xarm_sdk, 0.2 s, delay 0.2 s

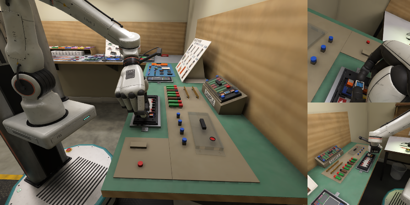R 554 76 849, 23 7 -97, 29 -96 0, 4, tips 24 47 155, 25 83 157, 9 63 94, -14 59 83, -31 58 76. Base. Camera 749 -343 1143, -32 83 -46, 93 37 1
arm.set_servo_cartesian([554.5, 76.3, 848.9, 180.0, -14.1, 16.6])
arm.set_gripper_position(26)
arm.move_thumb(24.2, 47.2, 154.7)
arm.move_index(25.5, 82.7, 156.6)
arm.move_middle(9.4, 62.7, 93.9)
arm.move_ring(-14.3, 59.5, 83.4)
arm.move_little(-31.0, 57.8, 75.6)
base.move(0.0, 0.0, 0.0)

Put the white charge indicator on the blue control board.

arm.set_servo_cartesian([554.7, 76.9, 844.5, 180.0, -14.0, 9.7])
arm.set_gripper_position(0)
arm.move_thumb(24.4, 49.6, 153.9)
arm.move_index(25.5, 80.4, 155.4)
arm.move_middle(9.4, 62.6, 95.3)
arm.move_ring(-14.3, 59.0, 84.9)
arm.move_little(-30.3, 58.0, 76.9)
base.move(0.0, 0.2, 0.0)
